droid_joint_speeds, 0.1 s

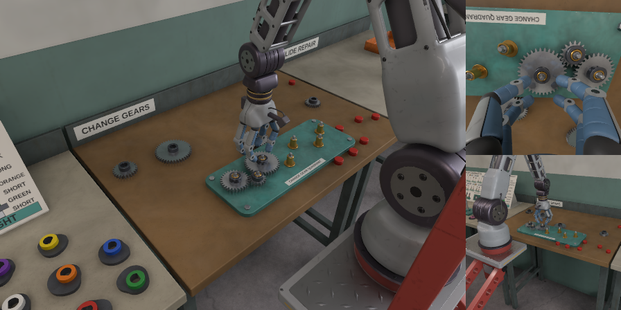R joints 4 25 130 0 25 -99, 676 -29 61, 0 0 -100, -7 100 0, 39, tips 19 -27 146, 18 28 147, -18 25 146, -18 -24 146. Torso joints 450. Base. Camera 169 477 608, 60 -50 -62, -64 -76 0

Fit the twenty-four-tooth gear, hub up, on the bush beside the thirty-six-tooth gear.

[-0.31, 0.12, -0.30, 0.00, 0.19, 0.32, 0.71, 0.000, 0.000, 0.000, 0.000, 0.000, 0.000, 0.000, 0.000, 0.000, 0.000, 0.000, 0.000, 0.000, 0.000, 0.000, 0.00]
